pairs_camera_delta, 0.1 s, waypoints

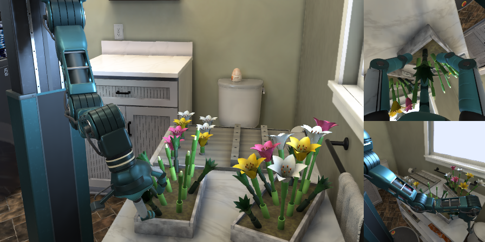R -81 188 939, 26 57 78, -19 -76 62, 56, tips 0 -36 153, 31 18 152, -31 18 153. Base. Camera 585, 0 -95 -32

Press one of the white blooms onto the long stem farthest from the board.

position x=-9 y=-20 z=-29 rotation rx=+0.0 ry=-0.1 rz=+0.0 grip=+1 thumb thumb_x=+0 thumb_y=+0 thumb_z=+0 index index_x=+0 index_y=+0 index_z=+0 middle middle_x=+0 middle_y=+0 middle_z=+0 | base forward=+0 left=+0 turn_left=+0.0
